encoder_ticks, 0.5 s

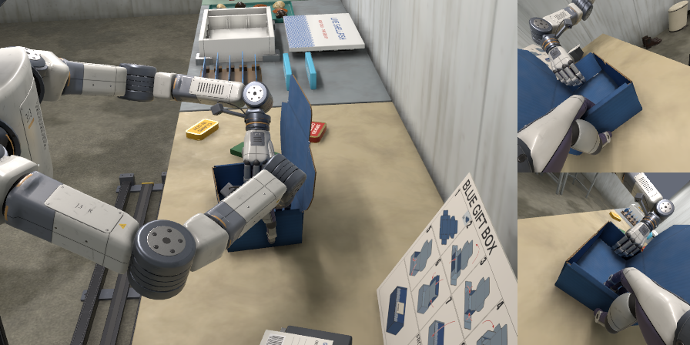R joints 66 26 -73 77 95 -63 -51, 572 -22 32, 2 2 -100, -3 100 2, 27, tips 15 28 123, 21 70 126, 4 70 125, -12 68 121, -27 68 110. L joints 60 43 -65 70 110 -79 -75, 559 216 16, -10 -6 -99, 7 99 -7, 4, tips 15 -38 123, 22 -57 125, 5 -56 123, -12 -55 121, -27 -58 108. Torso joints 651. Base. Camera 419 -1236 843, 10 87 -48, 99 -13 -4
2795,2340,1221,2924,3132,1326,1471,27,15,28,123,21,70,126,4,70,125,-12,68,121,-27,68,110,2736,2532,1304,2843,3299,1151,1199,4,15,-38,123,22,-57,125,5,-56,123,-12,-55,121,-27,-58,108,651,0,0,2048

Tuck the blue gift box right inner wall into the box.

2778,2316,1236,2860,3188,1285,1449,12,17,42,120,21,61,124,4,67,124,-12,68,121,-27,68,110,2732,2529,1301,2835,3297,1151,1195,0,14,-60,114,20,-41,117,5,-50,121,-12,-52,120,-27,-57,108,650,0,0,2048
